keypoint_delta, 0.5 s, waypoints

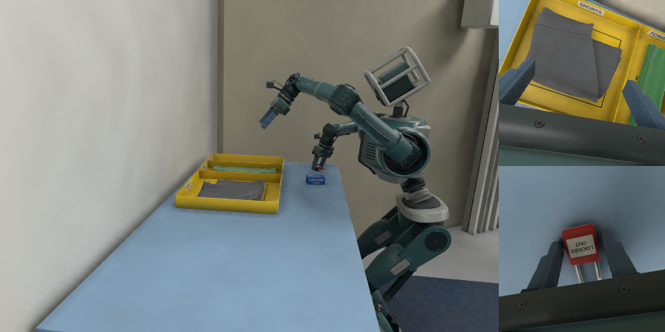R 367 535 1991, -20 95 24, 78 1 63, 49. L 63 252 1590, -62 78 -2, -2 1 100, 109. Base. Camera 555, 1 26 96, 100 -2 0

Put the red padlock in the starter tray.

R500500500509500507491500493 L500500500 B500500500
